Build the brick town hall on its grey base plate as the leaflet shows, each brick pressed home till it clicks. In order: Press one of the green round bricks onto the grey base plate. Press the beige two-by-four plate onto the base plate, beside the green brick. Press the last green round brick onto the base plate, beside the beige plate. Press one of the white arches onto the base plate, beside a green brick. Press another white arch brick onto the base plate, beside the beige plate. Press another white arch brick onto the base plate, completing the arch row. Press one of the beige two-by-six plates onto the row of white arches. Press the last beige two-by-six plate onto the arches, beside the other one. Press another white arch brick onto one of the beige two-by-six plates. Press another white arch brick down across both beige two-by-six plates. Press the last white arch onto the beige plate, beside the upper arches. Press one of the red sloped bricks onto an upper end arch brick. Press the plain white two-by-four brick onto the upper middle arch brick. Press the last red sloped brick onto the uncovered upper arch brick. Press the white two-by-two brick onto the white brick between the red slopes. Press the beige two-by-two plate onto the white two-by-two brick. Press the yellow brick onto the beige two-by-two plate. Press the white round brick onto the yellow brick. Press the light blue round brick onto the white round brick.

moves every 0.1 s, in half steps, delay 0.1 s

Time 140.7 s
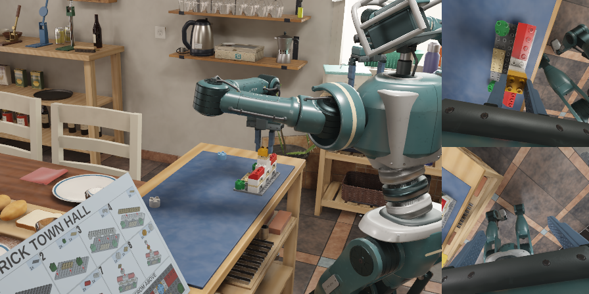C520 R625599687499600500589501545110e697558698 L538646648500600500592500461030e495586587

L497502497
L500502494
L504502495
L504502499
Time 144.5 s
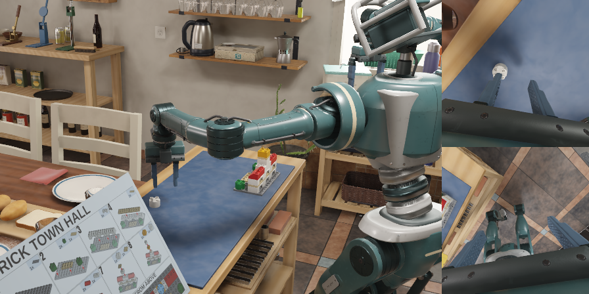C520 R625599687499600500589501545110e697558698 L460660606501600500598499520048e504600545

L472518487499494502500
L490506497
L498500501
hold
L499502502
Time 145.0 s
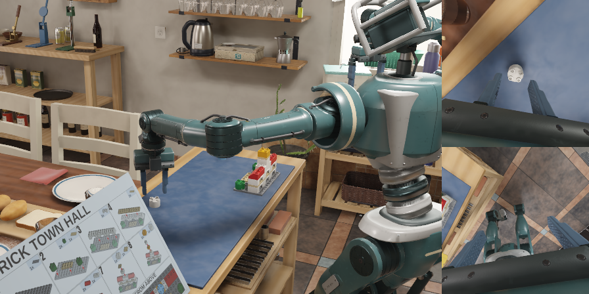C520 R625600687499600500589501545110e697558698 L455663604500600500597500524048e503600547

L501514502
L501528502
L500534500
L500532500500500500497
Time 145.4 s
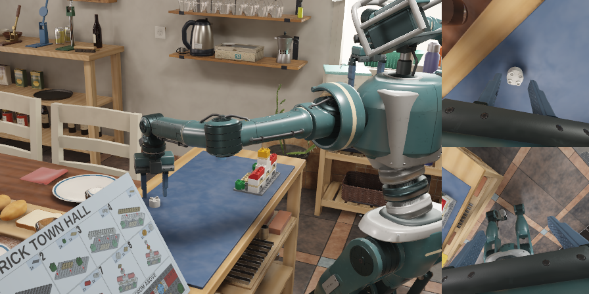C520 R625600687499600500589501545110e697558698 L455667604500600500597500524048e503600547

L500524500
L500514500502500501460
L500504500502500501460
L500500500500500500464
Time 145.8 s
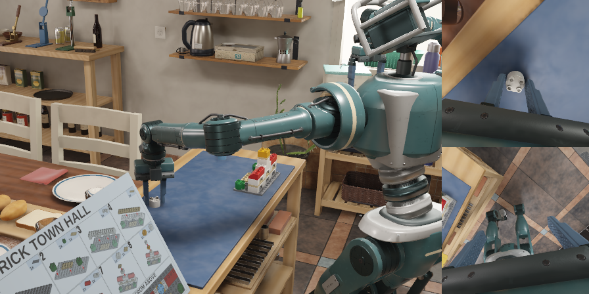C520 R625600687499600500589501545110e697558698 L455671604500600500597500524032e503600548

hold
L500498500
L500480500
L505460504
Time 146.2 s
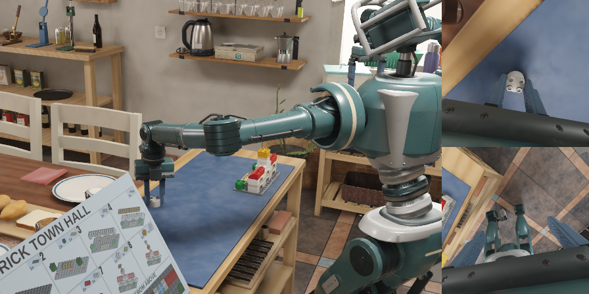C520 R625600687499600500589501545110e697558698 L455670604500600500597500524030e503600548

L530450517500506500500
L561450533500514500500
L588452547500520500500
L605454555501524498500
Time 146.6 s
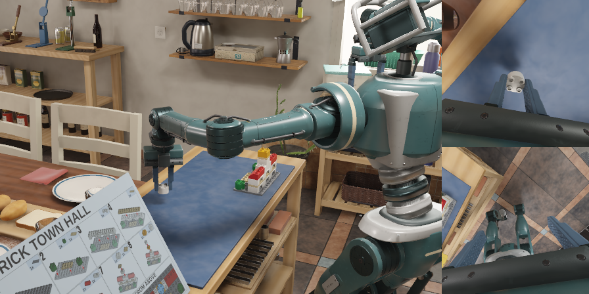C520 R625600687499600500589501545110e697558698 L463660609499600500598501518030e504600546

L612458557501524498500
L614460559499524498500
L616460560499524498500
L616460560501526498500
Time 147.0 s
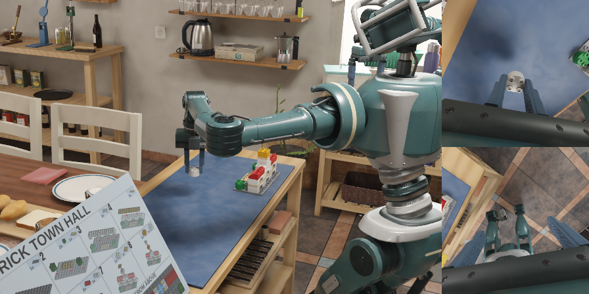C520 R625599687499600500589501545110e697558698 L486651621499600500600501500030e504599546

L616460560501526498500
L616462560501526498500
L615464562499526498500e476464580
L615466562499524498500e477450591
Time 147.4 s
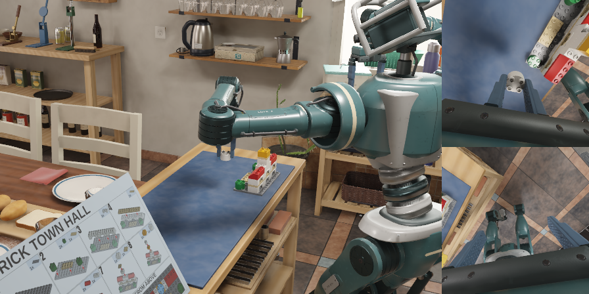C520 R625600687499600500589501545110e697558698 L510643633499600500598501482030e499596557

L612470559501524498500
L609480556501524498500
L587496545501520498500
L562508531501512498500
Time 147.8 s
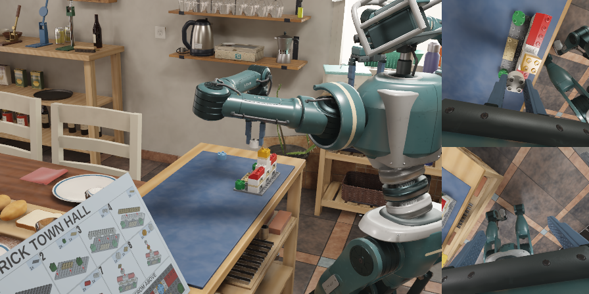C520 R625600687499600500589501545110e697558698 L532638645499600500594501465030e495586577

L531510516501506498500
L511504505
hold
hold
L500506500
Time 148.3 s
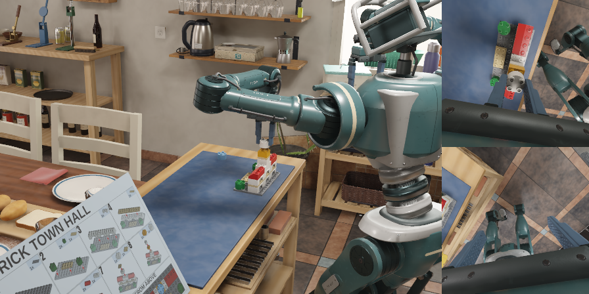C520 R625600687499600500589501545110e697558698 L538639648500600500592500461030e495584586

L498512499
L498512499
L498508499
L499506498
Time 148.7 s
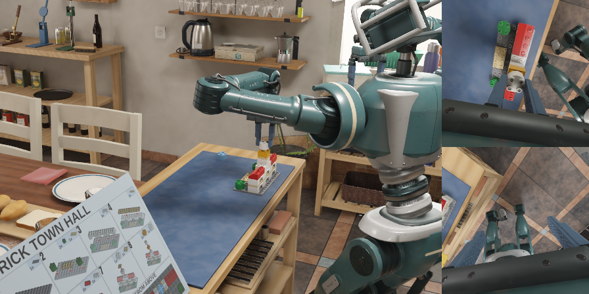C520 R625600687499600500589501545110e697558698 L538641648500600500592500461030e495585586

hold
L502502499
L504502499
L503502503
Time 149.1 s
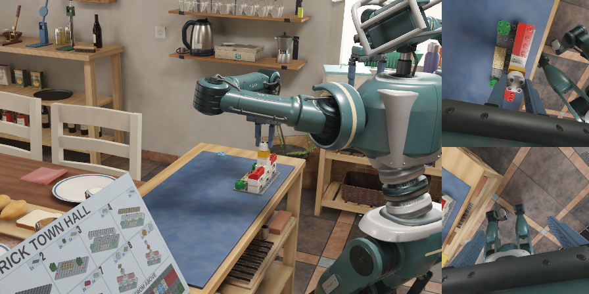C520 R625600687499600500589501545110e697558698 L538641648500600500592501461030e495585586

L500502506
L496502505
L496502501
L496502499
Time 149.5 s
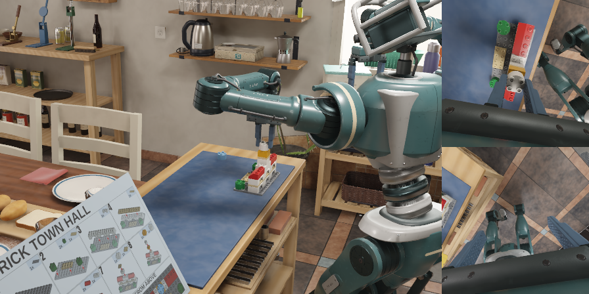C520 R625600686499600500589501545110e697558698 L538641648500600500592500461030e495585586

L499504498
L499508496500500500500
L499514496
L499520496
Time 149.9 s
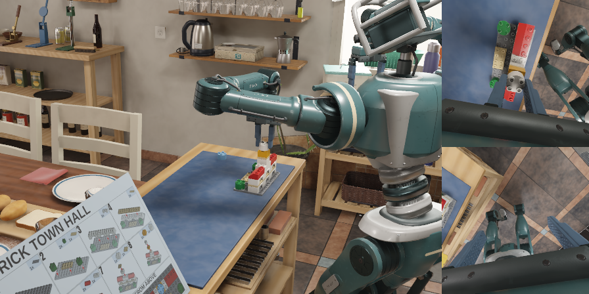C520 R625600687499600500589501545110e697558698 L538642648500600501592500461030e495585585

L499522496
hold
L497520495
hold
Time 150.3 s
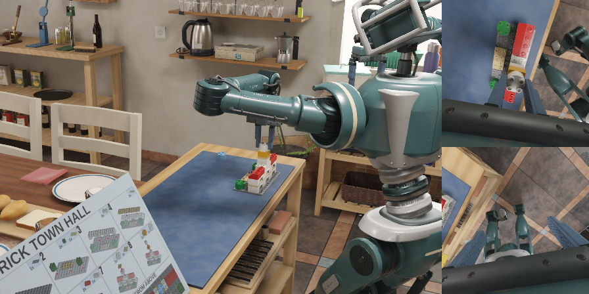C520 R625600687499600500589501545110e697558698 L538642648500600501592501461030e495586585

hold
L501510498
L501502498496500499510
L501500498498500499508
L500498500
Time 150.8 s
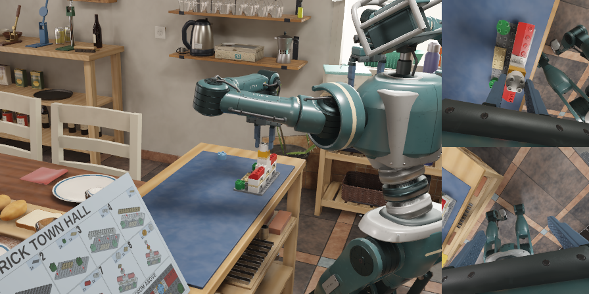C520 R624600687499600500589501545110e697558698 L538642648500600500592500461038e495586585

hold
L499494502
L499476502
L498458506500502500504e504478501
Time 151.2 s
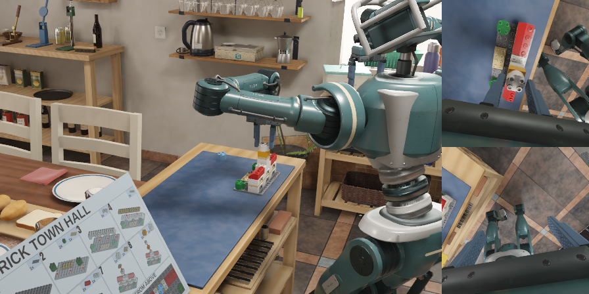C520 R625599687499600500589501545110e697558698 L538641648500600500592500461038e495586586

L483460530500512500500
L463478562500522500508
L446508588500530500500
L438532602499536502500
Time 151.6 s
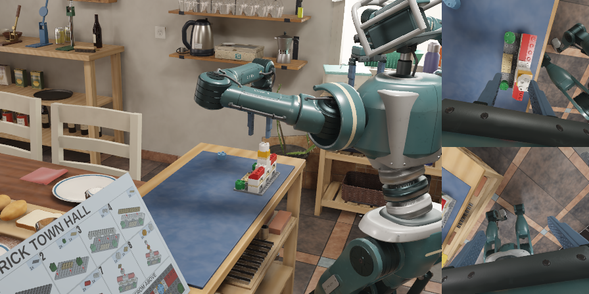C520 R625599687499600500589501545110e697558698 L533635656500600500588500452048e496582589

L435548606499538502500e511512574
L435556606502538501500e515516576
L435562604502538501500e520522579
L438566602502538501500
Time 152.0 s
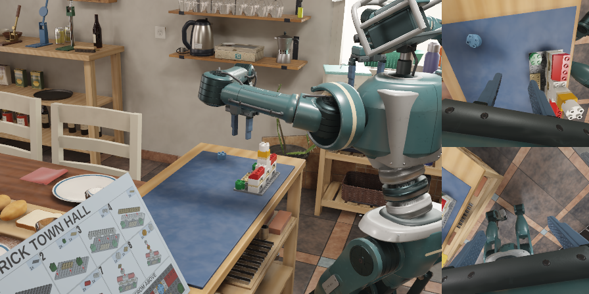C520 R625599687499600500589501545110e697558698 L519644678501600499572499430048e498585604

L441568599501536502500
L443568591501532502500
L456562570501526502500
L471548548502518501500
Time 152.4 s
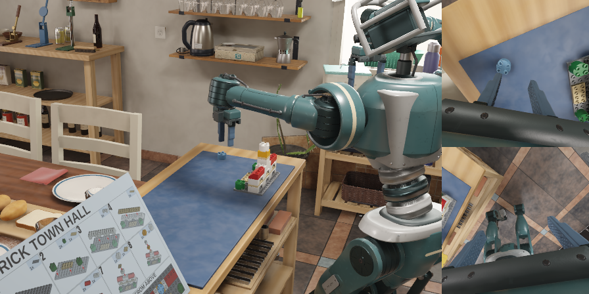C520 R625599687499600500589501545110e697558698 L508658697500600499553499415048e505592622

L485528523
hold
hold
L500500500
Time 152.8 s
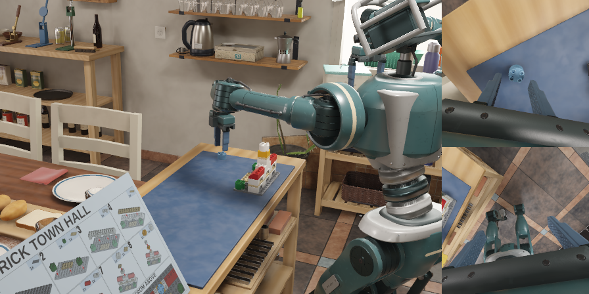C520 R625599687499600500589501545110e697558698 L505663702501600499548499412048e508596628

L499502502
L502514501
L505526497
L506532495
